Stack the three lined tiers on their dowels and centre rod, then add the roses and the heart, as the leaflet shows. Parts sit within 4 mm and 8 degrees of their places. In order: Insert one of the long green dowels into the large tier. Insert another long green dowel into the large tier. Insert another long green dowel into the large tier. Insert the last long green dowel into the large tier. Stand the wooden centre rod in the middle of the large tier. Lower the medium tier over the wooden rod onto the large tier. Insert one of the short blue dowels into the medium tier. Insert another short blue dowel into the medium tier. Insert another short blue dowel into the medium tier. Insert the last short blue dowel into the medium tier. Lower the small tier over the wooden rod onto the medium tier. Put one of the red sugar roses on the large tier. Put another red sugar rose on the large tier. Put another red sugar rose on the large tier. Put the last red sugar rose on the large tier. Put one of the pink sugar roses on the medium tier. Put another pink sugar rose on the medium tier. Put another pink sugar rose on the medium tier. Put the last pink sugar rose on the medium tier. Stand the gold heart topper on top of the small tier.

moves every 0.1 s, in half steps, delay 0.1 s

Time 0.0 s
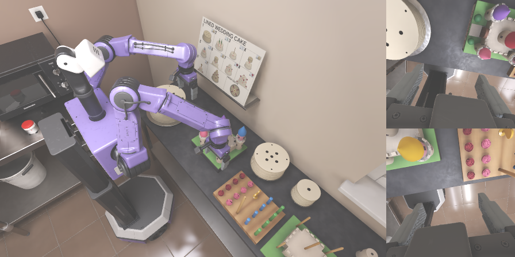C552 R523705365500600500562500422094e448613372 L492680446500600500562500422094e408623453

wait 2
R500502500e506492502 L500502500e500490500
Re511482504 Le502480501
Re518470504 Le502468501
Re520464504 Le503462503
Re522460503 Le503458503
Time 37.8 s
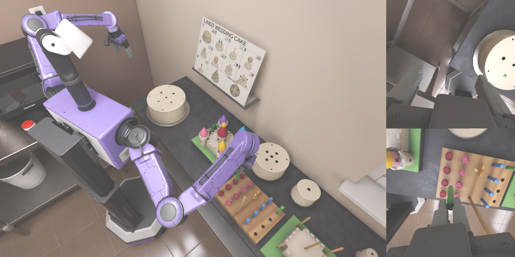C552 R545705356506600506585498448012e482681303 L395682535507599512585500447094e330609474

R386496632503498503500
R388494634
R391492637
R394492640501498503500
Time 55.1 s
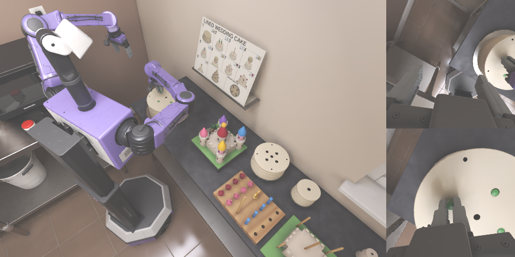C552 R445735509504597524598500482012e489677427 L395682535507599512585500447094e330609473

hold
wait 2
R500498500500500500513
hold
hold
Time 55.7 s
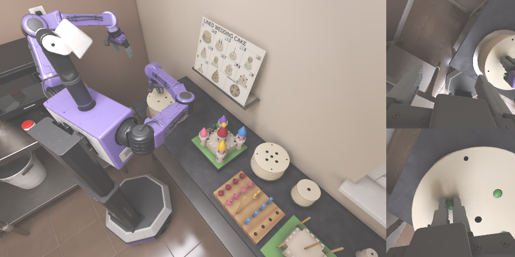C552 R445736509504597524598500482012e489678427 L395682535507599512585500447094e330609473

hold
hold
hold
hold
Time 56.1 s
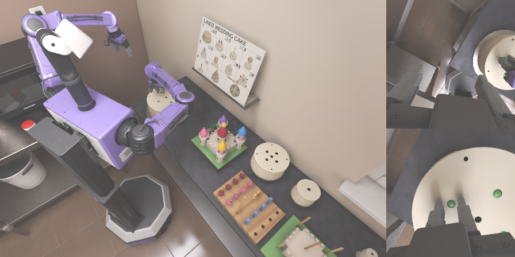C552 R445736509505597524598500482025e489678427 L395682535507599512585500447094e330609473

hold
R502486494
R509470486500500500505
R527454454497500501500e545478470
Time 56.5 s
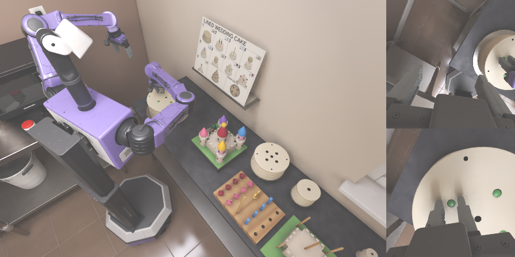C552 R445735509504597524598500482025e489678427 L395682535507599512585500447094e330609473

R548448421496502501505e573478444
R568450387e594478417
R578454368494504500505e601472396
R585460359493504502500e597472380
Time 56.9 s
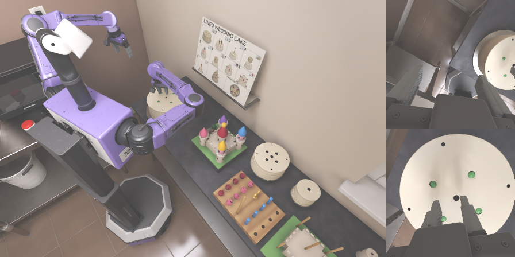C552 R453727496504597522598500482041e500674419 L395682535507599512585500447094e330609473

R586466355491504501500e585472374
R586468357e574476362
R586470355491502501500e563482350
R588468356491504501500e548484343
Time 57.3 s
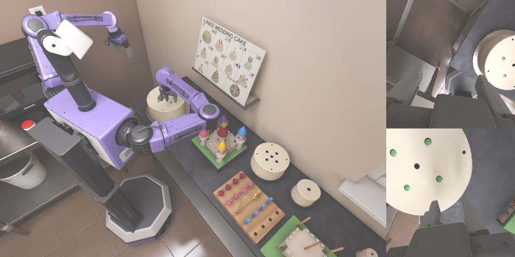C552 R468720472504598520598500480040e516670397 L395682535507599512585500447094e330610473

R590470357491504501500e534488336
R590468357
R590468359493502502500
R588468356493502502500
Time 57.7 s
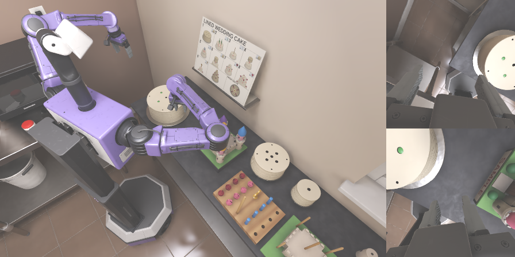C552 R483715448503599516598500478040e522667370 L395682535507599512585500447094e330610473

R588470356493504502500
R586472355494504500500
R586474355494502500500
R584474355494502500500e407508350
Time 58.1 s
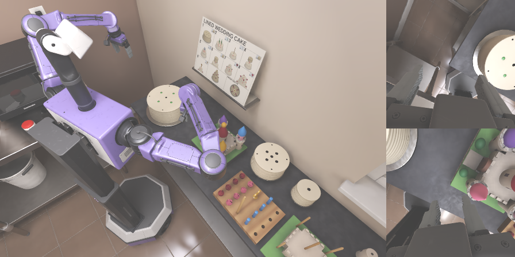C552 R498710423503599514597501476040e517666338 L395682535507599512585500447094e330610473

R583476352e395510363
R582478350496502501500e385510379
R580482349e383516399
R578482349496502501500e391520421
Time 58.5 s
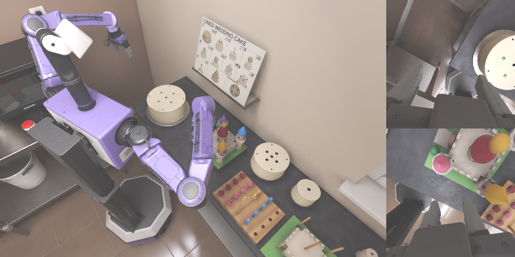C552 R513706399503599512597501475040e499668313 L395682535507599512585500447094e330609474

R576484348
R577486346
R577486346496500499500
R575488344
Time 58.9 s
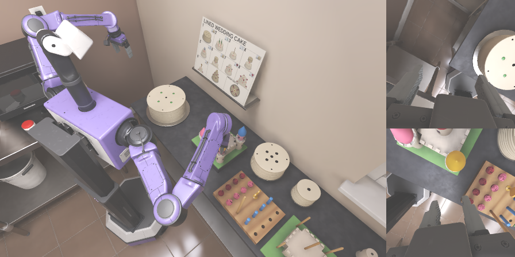C552 R526703373502599511597501475040e481672301 L395682535507599512585500447094e330610473

R575488345496502501500
R574490343e471518493
R573492345e486516498
R570498352
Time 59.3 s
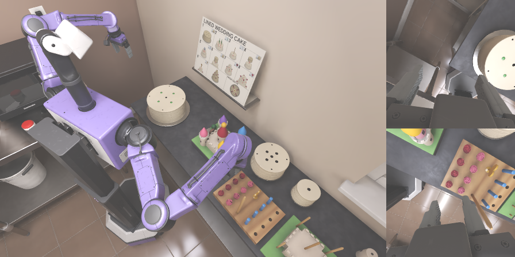C552 R538701347502599510597501474040e472674298 L395682535507599512585500447094e330610473

R562506365
R547512400
R528516438
R514514471
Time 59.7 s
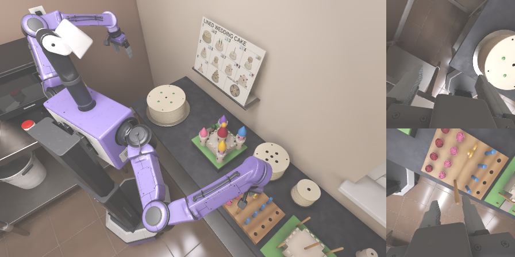C552 R548702326502599510597501474040e472677298 L395682535507599512585500447094e330609473

hold
hold
R500500500498500499500
hold
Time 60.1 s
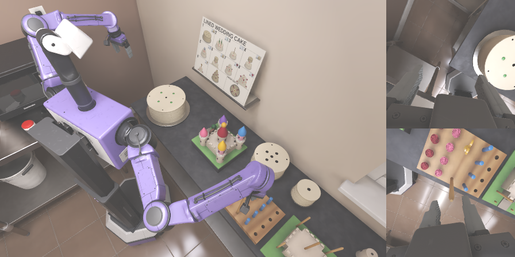C552 R550703324502600509597501474040e473678298 L395682535507599512585500447094e330609473

R500502500
R500510500
R500520500
R500536500
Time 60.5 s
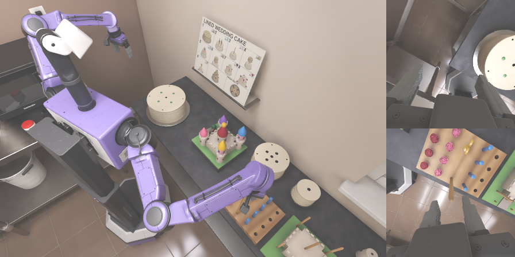C552 R550704324502600509597500474040e473678298 L395682535507599512585500447094e330609473

R501550498e494542506
R501558498498500499500e493548508
R500560500
R500550500
